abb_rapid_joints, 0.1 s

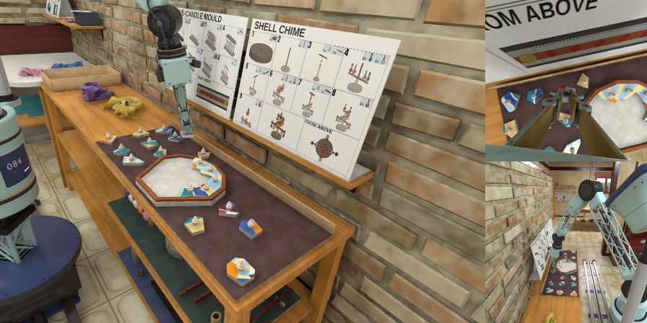R joints -7 31 118 8 22 -24, 724 106 109, 14 7 -99, 41 -91 -1, 15. Torso joints 22. Base. Camera 975 -872 522, -4 88 -48, 99 8 7
MoveAbsJ [-7.2,31.0,118.3,8.3,22.4,-24.4], vmax, fine, tool0;
g_MoveTo 15.2;
Set_torso [22.4];
Set_base [0.0,0.0,0.0];

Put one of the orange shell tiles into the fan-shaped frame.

MoveAbsJ [-6.7,30.7,117.5,1.2,22.7,-4.0], vmax, fine, tool0;
g_MoveTo 0.0;
Set_base [-0.1,0.0,0.0];
